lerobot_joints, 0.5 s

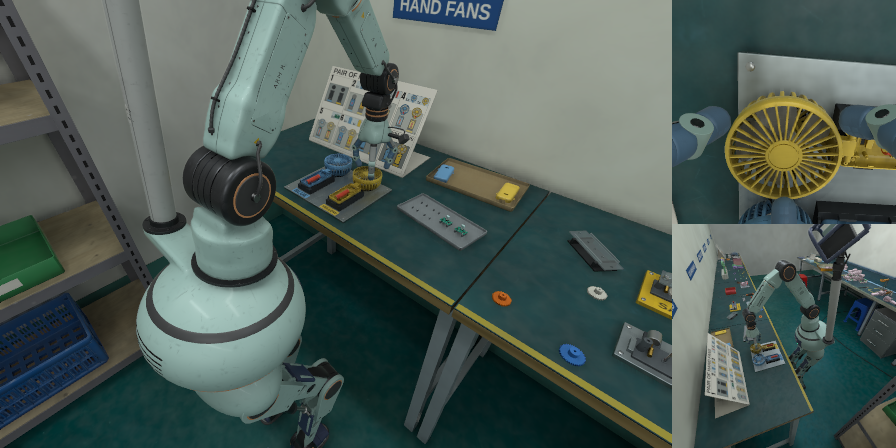R joints -6 20 110 -2 42 -148, 439 47 83, 0 0 -100, -90 43 0, 77, tips 0 -45 147, 40 23 147, -41 24 147. Torso joints 258. Base. Camera -263 -483 572, 56 54 -63, 70 -72 0
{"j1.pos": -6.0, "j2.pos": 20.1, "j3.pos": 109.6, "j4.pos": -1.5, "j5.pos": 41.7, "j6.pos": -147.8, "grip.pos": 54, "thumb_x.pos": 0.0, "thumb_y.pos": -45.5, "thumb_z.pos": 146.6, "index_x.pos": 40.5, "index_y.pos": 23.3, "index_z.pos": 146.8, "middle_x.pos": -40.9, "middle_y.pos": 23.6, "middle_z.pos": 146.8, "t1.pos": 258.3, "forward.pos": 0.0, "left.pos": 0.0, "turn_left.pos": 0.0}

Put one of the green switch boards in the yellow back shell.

{"j1.pos": -0.5, "j2.pos": 19.4, "j3.pos": 110.7, "j4.pos": 1.2, "j5.pos": 40.2, "j6.pos": -121.2, "grip.pos": 24, "thumb_x.pos": 0.0, "thumb_y.pos": -22.8, "thumb_z.pos": 146.7, "index_x.pos": 20.4, "index_y.pos": 12.1, "index_z.pos": 146.9, "middle_x.pos": -20.8, "middle_y.pos": 12.4, "middle_z.pos": 146.9, "t1.pos": 258.3, "forward.pos": 0.0, "left.pos": 0.1, "turn_left.pos": 0.0}
